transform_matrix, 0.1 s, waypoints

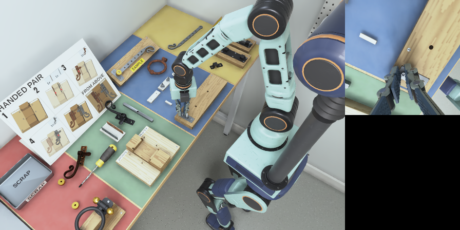R 362 98 43, -1 0 -100, -65 -76 1, 11. Base. Camera -68 633 1045, 37 -41 -83, -74 -67 -1
matrix: 0.759 -0.651 -0.009 0.362 -0.651 -0.759 0.000 0.098 -0.007 0.006 -1.000 0.043; gripper: 0.011
base: 0.000 0.000 0.000

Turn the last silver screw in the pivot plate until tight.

matrix: 0.878 -0.479 -0.008 0.363 -0.479 -0.878 -0.002 0.099 -0.007 0.006 -1.000 0.043; gripper: 0.013
